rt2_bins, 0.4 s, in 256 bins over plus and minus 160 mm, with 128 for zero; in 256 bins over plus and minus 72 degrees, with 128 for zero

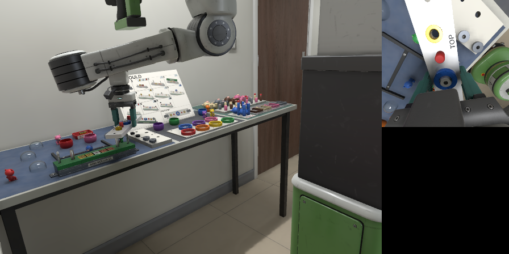R 716 145 907, 0 -1 -100, -61 -80 1, 58. Base. Camera -297 473 1171, 82 -51 -27, -54 -84 -7

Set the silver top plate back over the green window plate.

0 114 167 128 128 128 98 125 128 128 128
